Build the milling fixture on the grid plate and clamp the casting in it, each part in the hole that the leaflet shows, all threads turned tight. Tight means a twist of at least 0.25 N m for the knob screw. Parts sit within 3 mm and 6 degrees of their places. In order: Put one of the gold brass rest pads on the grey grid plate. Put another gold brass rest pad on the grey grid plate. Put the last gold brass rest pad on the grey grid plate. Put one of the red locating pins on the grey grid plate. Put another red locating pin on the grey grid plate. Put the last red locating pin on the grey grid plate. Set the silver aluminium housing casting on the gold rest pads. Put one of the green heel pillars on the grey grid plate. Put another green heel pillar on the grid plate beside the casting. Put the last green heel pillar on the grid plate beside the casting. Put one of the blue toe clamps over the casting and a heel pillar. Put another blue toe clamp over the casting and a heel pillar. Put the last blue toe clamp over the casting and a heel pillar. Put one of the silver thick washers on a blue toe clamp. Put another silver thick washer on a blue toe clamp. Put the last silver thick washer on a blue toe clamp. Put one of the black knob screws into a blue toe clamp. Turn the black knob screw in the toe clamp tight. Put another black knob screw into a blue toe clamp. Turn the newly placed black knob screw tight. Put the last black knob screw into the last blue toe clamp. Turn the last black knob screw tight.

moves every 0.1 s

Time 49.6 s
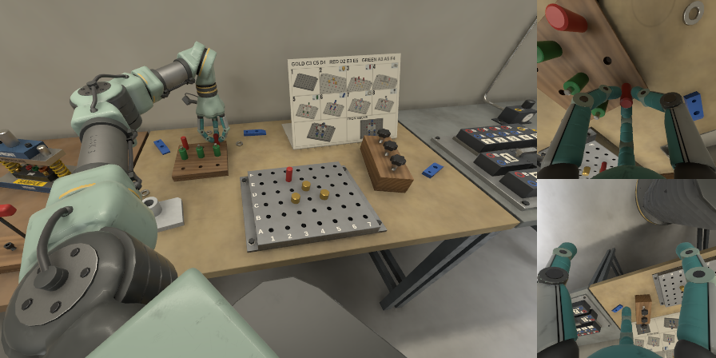C544 R597548275500600500424500565142t500418647i571541647m429541647e624515216 L452604410500600500487500599017t500516647i514492646m486492647e420550348 E541543

Lt500490495i488507494m513507493
Lt500493497i491505496m509505496
hold
hold
L500493499
L501486498i493505496
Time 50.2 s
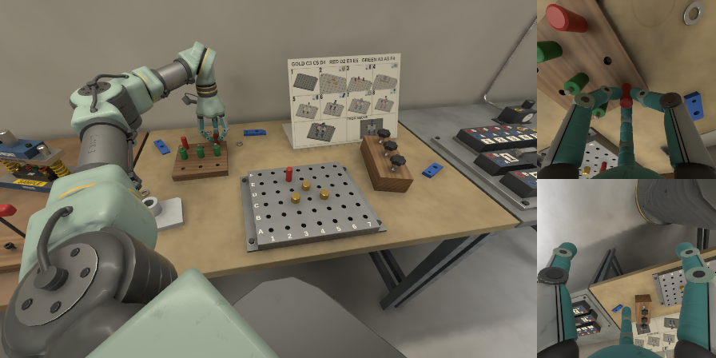C544 R597548275500600500424500565142t500418647i571541647m429541647e624515216 L452603410500600500487500599013t500515646i513492646m488493646e420550348 E541543

L502475497
L506467495
L518462489t500495498m507504497
L533463481t500494497m507504496
L545472475
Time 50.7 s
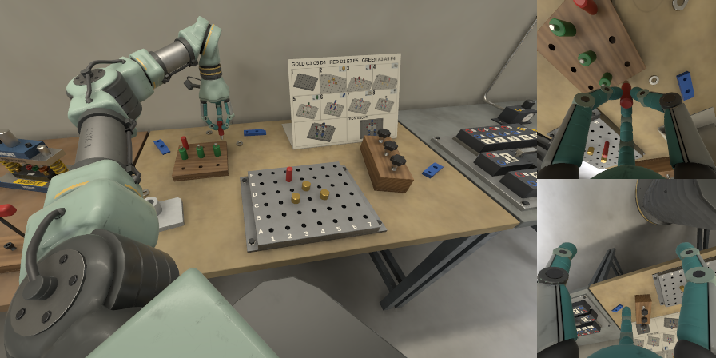C544 R597548275500600500424500565142t500418647i571541647m429541647e624515215 L461589406500600500487500599013t500515646i513493646m488493646e422544348 E541543

L551482471i493504496
L553493470
L555498469
L554503469t500493497i491505495m508505495
L555505469m509505495
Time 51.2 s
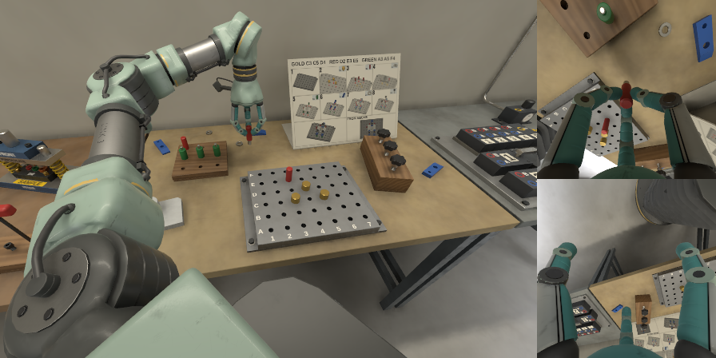C544 R597548275500600500424500565142t500418647i571541647m429541647e624515216 L486587393500600500487500599013t500515646i513493646m488493646e429543351 E541543

L554507470i491506495
L554508470t500492497i490506495
L553508470
L553508469
L554508469t500493496i491506495
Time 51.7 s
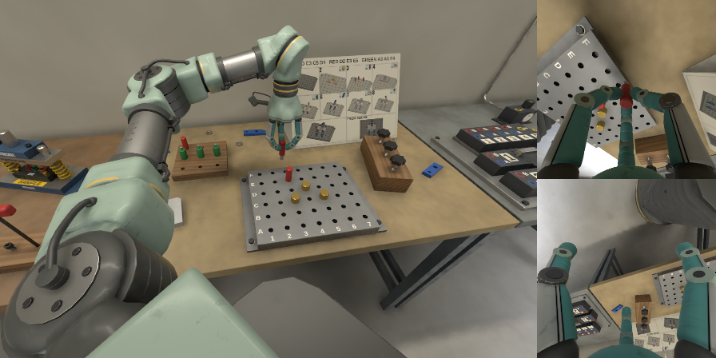C544 R597548275500600500424500565142t500418647i571541647m429541647e624515216 L511592380500600500487500599013t500514646i513493646m488493646e444545356 E541543

L553509470t500494497i492505496m508505496
L551508472t500495497i493505496m507504496
L545507475
L532507481t500494497i492505496
L519506488t500493497i491505495m508505496
